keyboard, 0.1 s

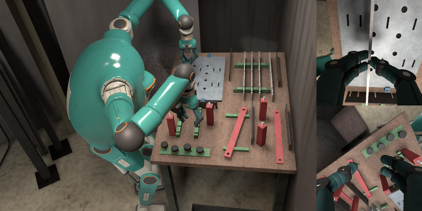R -22 1009 938, 0 100 0, -74 0 67, 39, tips 0 -29 146, 12 27 147, -12 27 147. L -1 1146 1488, -1 100 0, 98 1 -18, 0, tips 0 8 144, 12 -7 146, -12 -7 146. Base. Camera 1267, -10 69 71, 99 14 0

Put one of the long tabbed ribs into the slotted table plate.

L> a16 f9 w3
